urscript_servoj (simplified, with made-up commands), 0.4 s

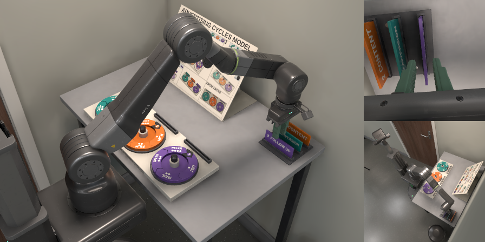R joints 15 53 59 0 67 75, 653 -222 86, 0 0 -100, -100 0 0, 26. Torso joints 468. Base. Camera -210 -767 1040, 46 57 -68, 77 -63 0
servoj([0.2563, 0.9290, 1.0374, 0.0030, 1.1733, 1.3148])
rq_move(196)
set_torso([0.468])
set_base([0.000, 0.000, 0.0000])

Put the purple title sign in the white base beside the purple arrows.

servoj([0.2562, 0.9686, 1.0550, 0.0033, 1.1157, 1.3132])
set_base([0.000, 0.000, -0.0002])
